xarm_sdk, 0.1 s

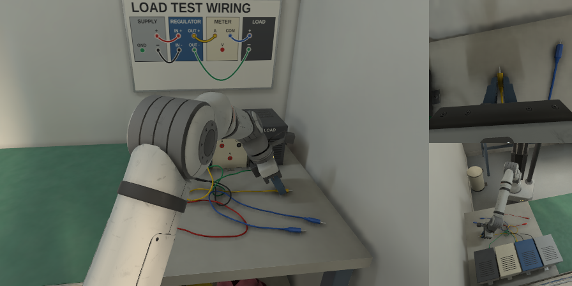R 720 -137 15, 17 -47 -87, -94 -34 0, 11. Base. Camera 54 -167 480, 84 30 -45, 34 -94 1
arm.set_servo_cartesian([720.0, -136.6, 15.4, 180.0, -30.1, -70.0])
arm.set_gripper_position(85)
base.move(0.0, 0.0, 0.0)

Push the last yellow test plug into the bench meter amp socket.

arm.set_servo_cartesian([722.5, -136.1, 11.1, 180.3, -29.9, -70.1])
arm.set_gripper_position(0)
